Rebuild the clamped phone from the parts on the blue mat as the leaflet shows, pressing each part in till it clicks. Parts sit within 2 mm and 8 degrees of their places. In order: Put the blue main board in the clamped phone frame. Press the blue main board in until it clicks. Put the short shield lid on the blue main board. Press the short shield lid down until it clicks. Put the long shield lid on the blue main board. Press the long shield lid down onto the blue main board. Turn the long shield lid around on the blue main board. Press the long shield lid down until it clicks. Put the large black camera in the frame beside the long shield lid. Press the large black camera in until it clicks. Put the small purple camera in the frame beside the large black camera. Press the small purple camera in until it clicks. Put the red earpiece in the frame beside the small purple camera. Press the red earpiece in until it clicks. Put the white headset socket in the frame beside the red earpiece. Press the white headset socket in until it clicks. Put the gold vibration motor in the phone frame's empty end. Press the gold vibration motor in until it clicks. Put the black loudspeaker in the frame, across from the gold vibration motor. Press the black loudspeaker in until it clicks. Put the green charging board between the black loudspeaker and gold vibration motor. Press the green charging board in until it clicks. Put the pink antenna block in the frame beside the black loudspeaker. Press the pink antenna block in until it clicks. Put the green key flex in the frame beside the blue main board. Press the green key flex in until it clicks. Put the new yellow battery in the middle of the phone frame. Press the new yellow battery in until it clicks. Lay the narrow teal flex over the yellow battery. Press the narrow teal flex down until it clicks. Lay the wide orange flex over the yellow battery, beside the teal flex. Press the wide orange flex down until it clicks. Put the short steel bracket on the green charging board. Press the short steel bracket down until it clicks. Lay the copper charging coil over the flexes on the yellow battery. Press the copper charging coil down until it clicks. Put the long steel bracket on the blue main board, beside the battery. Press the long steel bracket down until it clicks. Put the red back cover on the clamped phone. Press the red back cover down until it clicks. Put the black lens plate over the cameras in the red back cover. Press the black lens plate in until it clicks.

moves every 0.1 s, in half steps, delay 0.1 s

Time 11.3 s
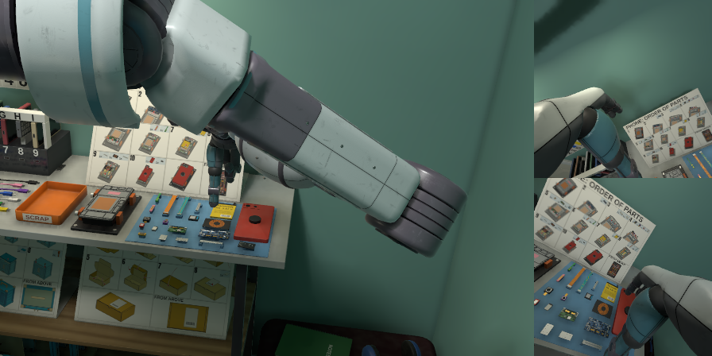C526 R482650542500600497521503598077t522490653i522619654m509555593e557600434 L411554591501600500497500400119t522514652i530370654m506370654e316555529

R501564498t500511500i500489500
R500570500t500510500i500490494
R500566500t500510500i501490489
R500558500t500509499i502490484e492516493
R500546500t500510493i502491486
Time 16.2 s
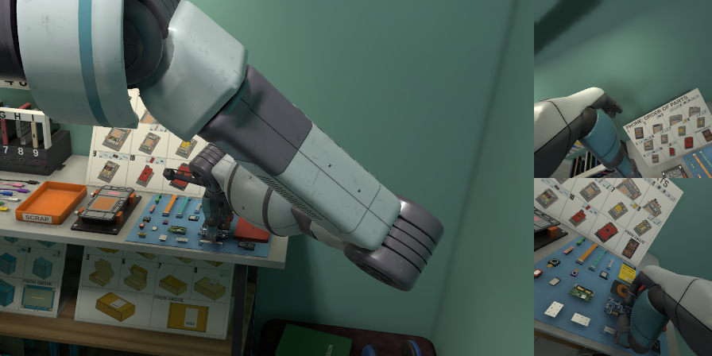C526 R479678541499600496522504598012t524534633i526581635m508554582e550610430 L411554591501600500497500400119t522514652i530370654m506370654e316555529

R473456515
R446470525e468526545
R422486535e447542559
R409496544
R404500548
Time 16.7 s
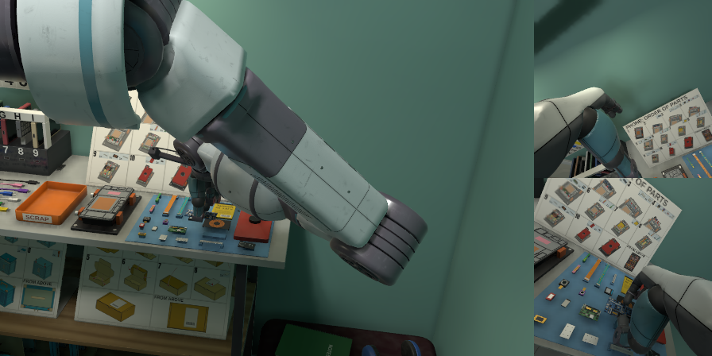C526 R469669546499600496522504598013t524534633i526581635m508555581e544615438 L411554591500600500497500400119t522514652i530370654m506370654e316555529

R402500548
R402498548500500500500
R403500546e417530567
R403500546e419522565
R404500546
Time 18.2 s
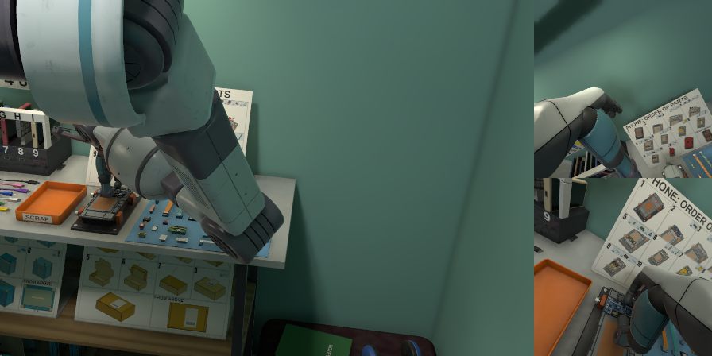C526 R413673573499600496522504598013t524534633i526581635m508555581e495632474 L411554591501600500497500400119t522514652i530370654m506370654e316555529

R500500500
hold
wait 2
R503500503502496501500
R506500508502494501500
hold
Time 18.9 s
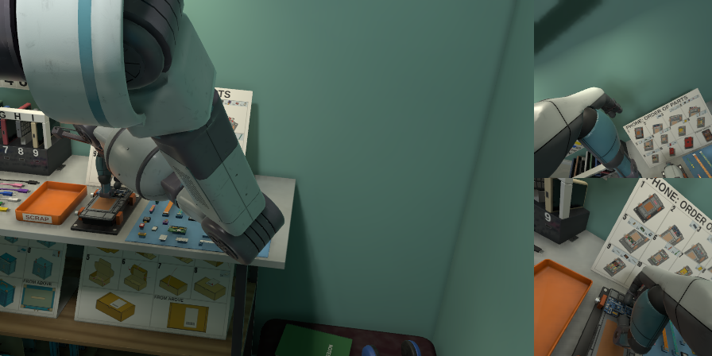C526 R414673574499600497520503598013t524534633i526581635m508555581e496632474 L411554591501600500497500400119t522514652i530370654m506370654e316555529

R501502502500498500500
hold
R500502500
hold
R500502500
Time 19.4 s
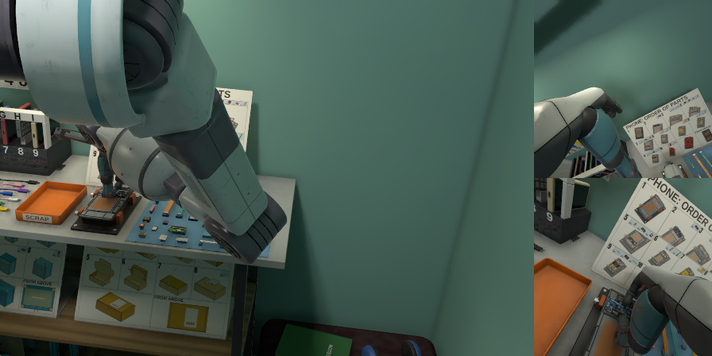C526 R414673574499600497519503598013t524534634i526580635m508555581e496632474 L411554591501600500497500400119t522514652i530370654m506370654e316555529

hold
hold
R500502500500494500500
R500502500500490500500
R500502500500488500500
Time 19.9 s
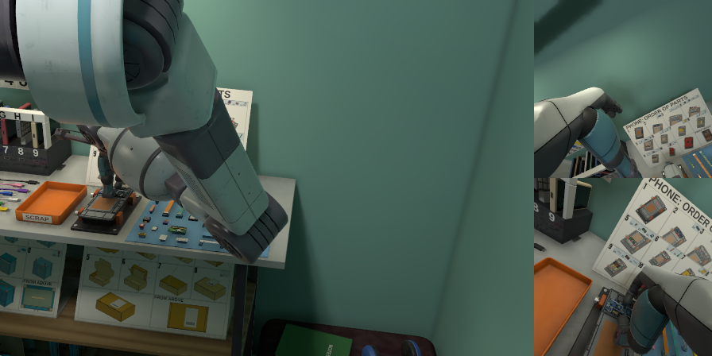C526 R414673574499600497516503599013t524534634i526580635m508555581e496632474 L411554591501600500497500400119t522514652i530370654m506370654e316555529

R499502502500488500500
hold
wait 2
Rt500502499i500498499
Rt501500500i500499500
Rt500499500i500501500
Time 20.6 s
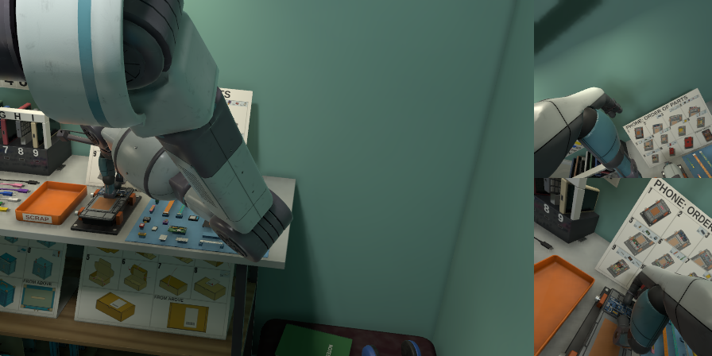C526 R414673574500600497510503599013t524534634i526580635m508555581e498631474 L411554591501600500497500400119t522514652i530370654m506370654e316555529

hold
R498500499t500498500i500502500
Rt500499500
R500500500
Ri500502500m500500501
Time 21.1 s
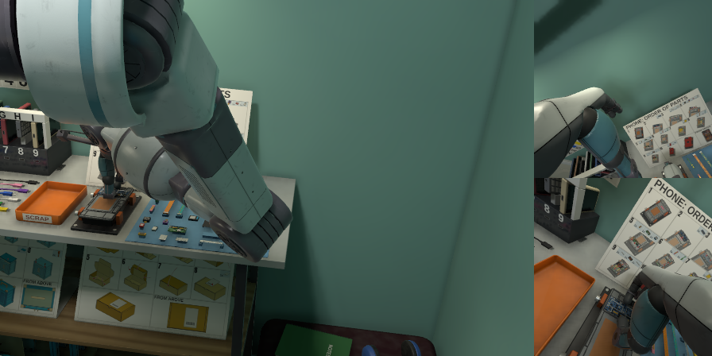C526 R414674574500600497510503599016t524532634i526582635m508555581e498631474 L411554591501600500497500400119t522514652i530370654m506370654e316555529

hold
R500498500i499502500
R500494500
R500490500t500501500i500500501m500499503
R500490494m500499507
R500492479i500499500m500500508
R499496468498500499500m500500507
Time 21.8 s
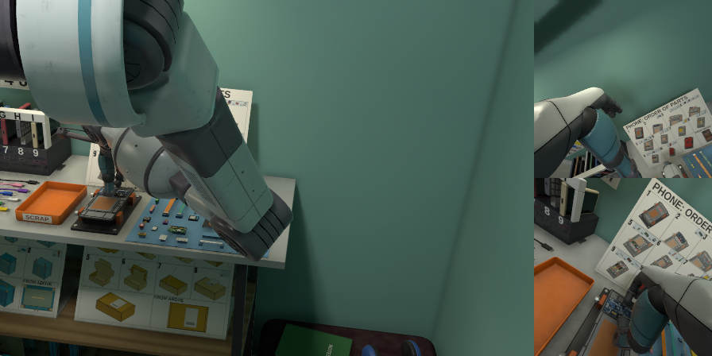C526 R414672574500600497510503599016t524533634i526584636m508554585e499631474 L411554591501600500497500400119t522514652i530370654m506370654e316555529

R500500466
R499504477m500500503
R500508487
R499512498
R500514500
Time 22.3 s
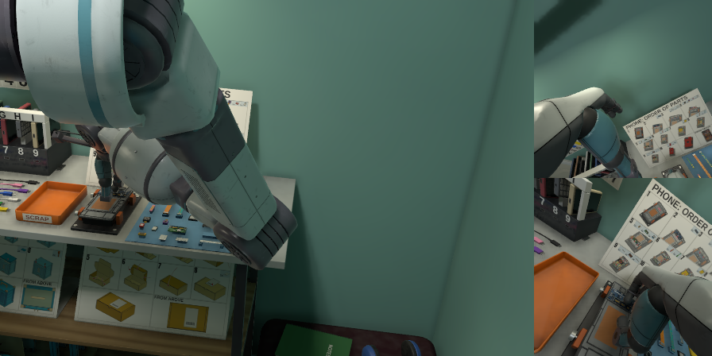C526 R414672567500600497510503599015t524533634i526583635m508554593e500632470 L411554591501600500497500400119t522514652i530370654m506370654e316555529

R500518500
R501530498e502500499
R499532498e501502498
R497528495i499503504
R497518495i499504506
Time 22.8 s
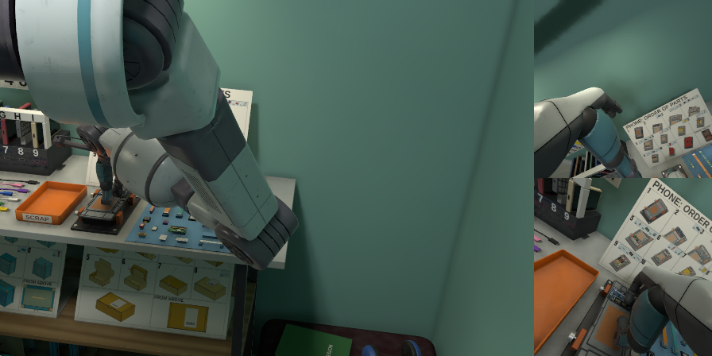C526 R414674568499600498510502599014t524533634i527580631m508554593e501632469 L411554591500600500497500400119t522514652i530370654m506370654e316555529

R497502495i499505507
R499490496i498505508
R501482498499498498500
R504478499502498499500i499504504
R506480500504500499500i500501500
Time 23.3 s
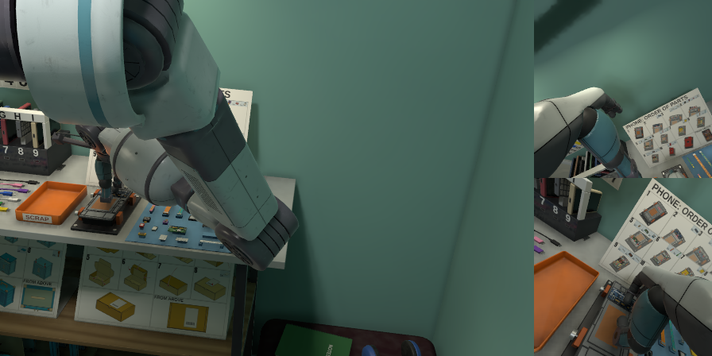C526 R414671567500600498509502600016t524533634i525585639m508554593e502632470 L411554592501600500497500400119t522514652i530370654m506370654e316555529

R507488498i501498497
Ri501497496
hold
hold
hold
hold
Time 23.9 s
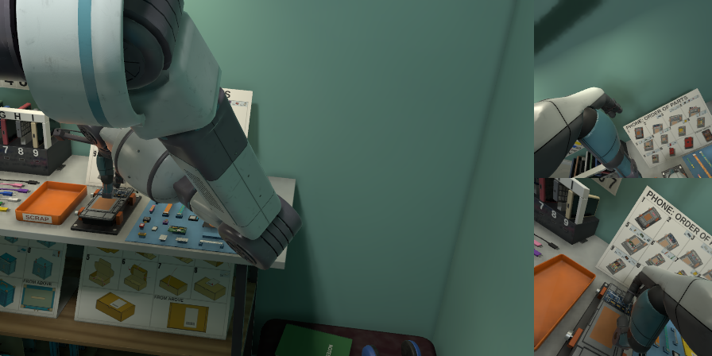C526 R415669567500600500510500600015t524533634i526583635m508554593e503632469 L411554591501600500497500400119t522514652i530370654m506370654e316555529

R509500492i500498500
R520500483t500504499i501495500
R529502473500502500500
R537500467t500504500i500497500e538496472
R546502460500504500500t499500500i499500500e548494465
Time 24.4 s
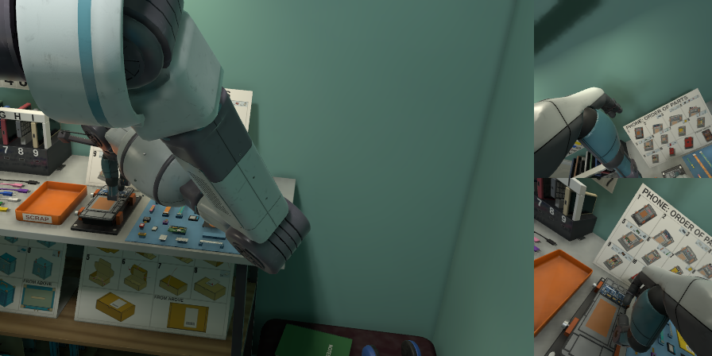C526 R421669562500600500511500599009t525537633i527578635m508554593e509631465 L411554591501600500497500400119t522514652i530370654m506370654e316555529

R554502452500506500500t500499499i500498499m500500499e553494457
R564502442498508499500t500499500i500499500m500501500e558492447
R571500438498508499500i500500501m500500501
R571500438500508500500t500502500i500499500m500500499
R571504438500508500500t500501500i500501500m500500501
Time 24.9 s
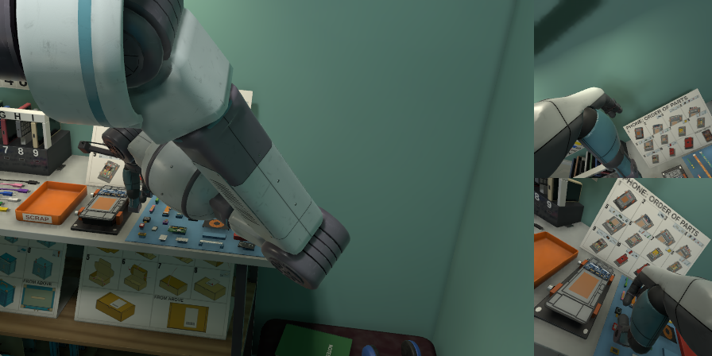C526 R438669546500600500517500598009t524536633i526578636m508554593e525628449 L411553591501600500497500400119t522514652i530370654m506370654e316555529

R564504442498506499500t500502500
R554506452498504499500i500501500m500500501e552472453
R541518462e540478464
R531526474498502499500e526486470
R517528484498502499500e510496480
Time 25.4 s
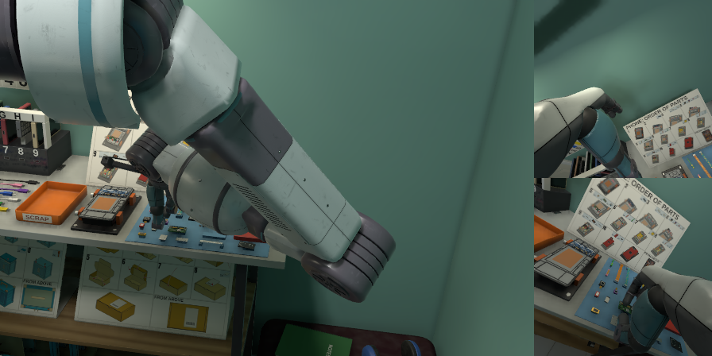C526 R451672534500600499521501598008t524538633i526578635m508554593e537623436 L411554591501600500497500400119t522514652i530370654m506370654e316555529

R507520496
R501516498
R500506500
hold
hold
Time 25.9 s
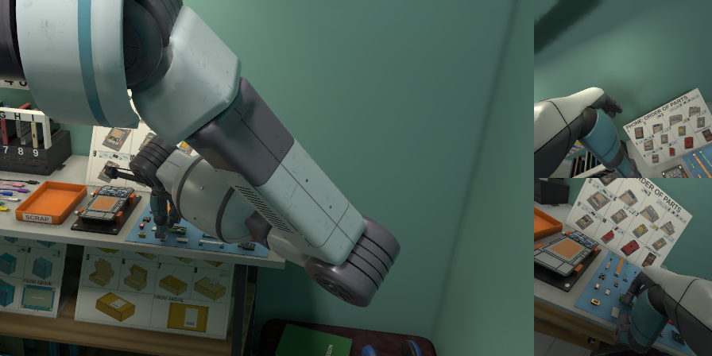C526 R452675534500600499521501598008t524538633i526578635m508554593e537623435 L411554591501600500497500400119t522514652i530370654m506370654e316555529

hold
R496506501
R491512501
R491516501
R496516501502500499500
R498514499
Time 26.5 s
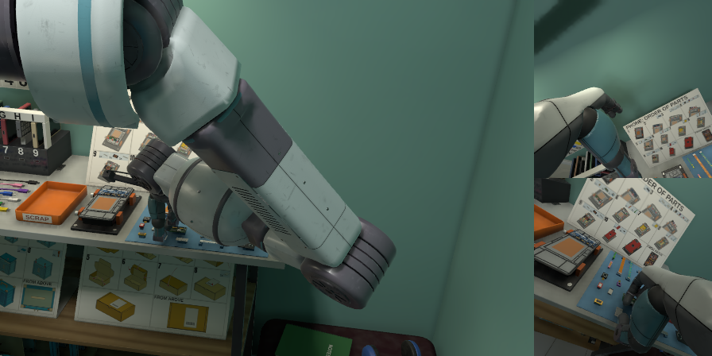C526 R451678534500600499521501598008t524538633i526578635m508554593e536624435 L411554591501600500497500400119t522514652i530370654m506370654e316555529

R498512499
R500508500
R500506500
hold
hold
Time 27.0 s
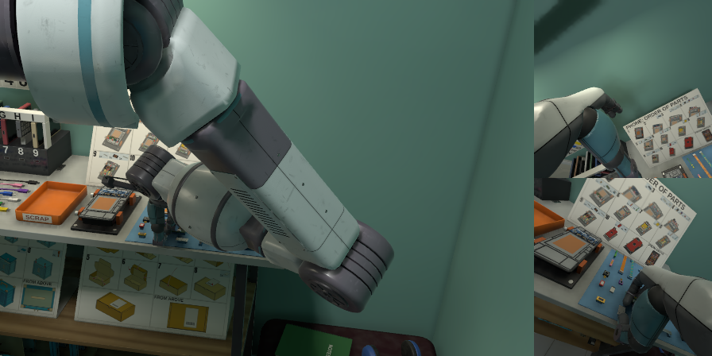C526 R451680534501600500521500598008t524538633i526578635m508554593e535625434 L411554591501600500497500400119t522514652i530370654m506370654e316555529

hold
Rt499503500i500497500
Rt500504500i501495500
Rt500504500
Rt500503500i500495500
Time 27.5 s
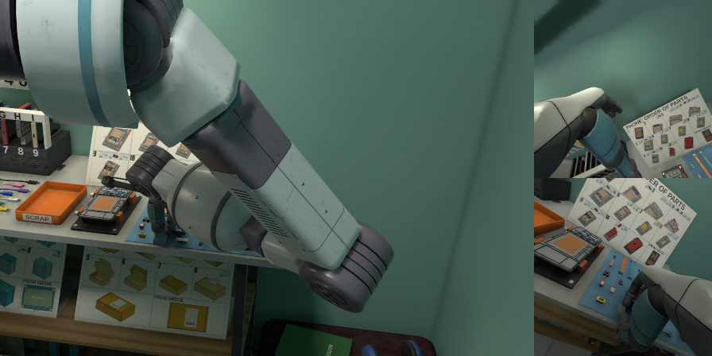C526 R451680534501600500521500598004t524541633i527575635m508554593e535625434 L411554591501600500497500400119t522514652i530370654m506370654e316555529

Rt500500499i500499499m500500499
Rt500502498i500497498m500500496
hold
Rt501504499i501496499m500500496
Rm500500496
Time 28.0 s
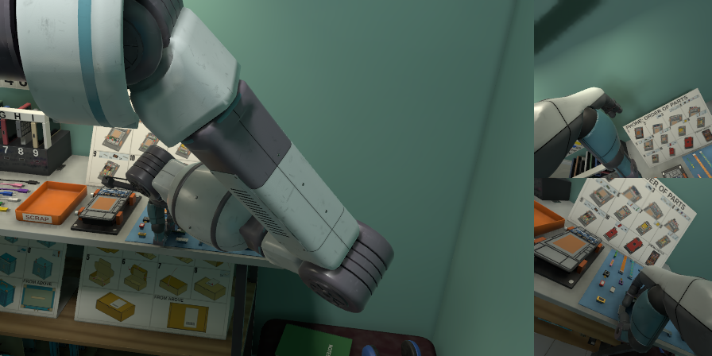C526 R451680534501600500521500598004t524540633i527575635m509554589e535625434 L411554591501600500497500400119t522514652i530370654m506370654e316555529

Rm500500496
Rm500500496
R500494500
R500482500t500504498m500500496
R499468504500498500500
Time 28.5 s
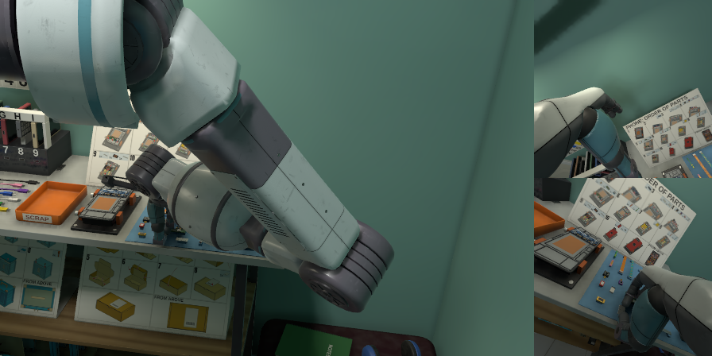C526 R451679534500600500521500598004t524540634i527574636m509555584e535625434 L411554591501600500497500400119t522514652i530370654m506370654e316555529

R495456509500496500500e508486521
R482456524500482500500
R463468545498462499500
R452484561498442501500
R447492572498428501500
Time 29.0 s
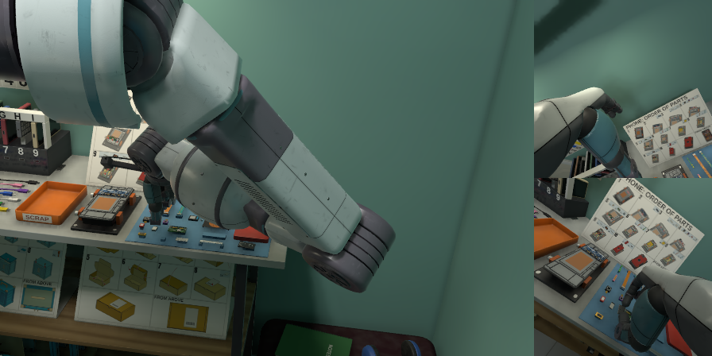C526 R444669543501600500495500600004t524540633i527575636m509554581e537620445 L411554591500600500497500400119t522514652i530370654m506370654e316555529

R447498572499420502500
R447498565499416504500
R450498562499418504500
R452498561499422504500
R452500561499424504500
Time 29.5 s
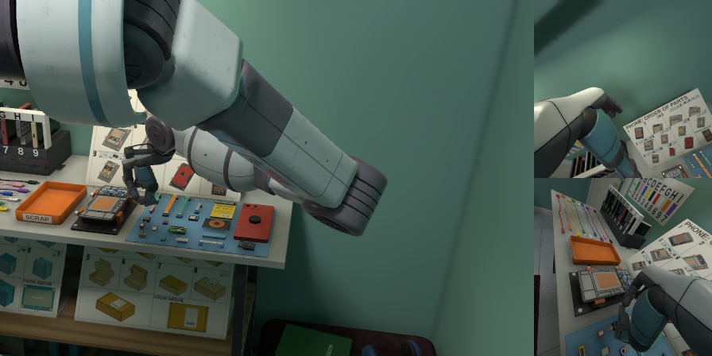C526 R430669560502600500428502569004t524540633i527575636m509554581e535608469 L411554591500600500497500400119t522514652i530370654m506370654e316555529

R450500562499428504500
R450500560499436504500
R458504550499450504500
R467508538499466502500
R478514523499482502500
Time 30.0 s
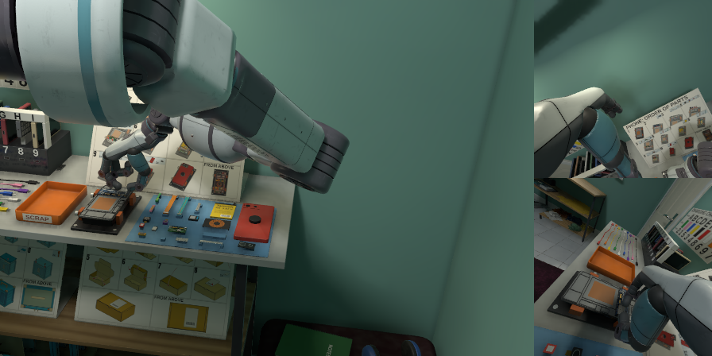C526 R419671574501600500403500524004t524540633i527575636m509554581e520603489 L411554592500600500497500400119t522514652i530370654m506370654e316555529

R488514511499492502500
hold
hold
hold
R500502500
hold
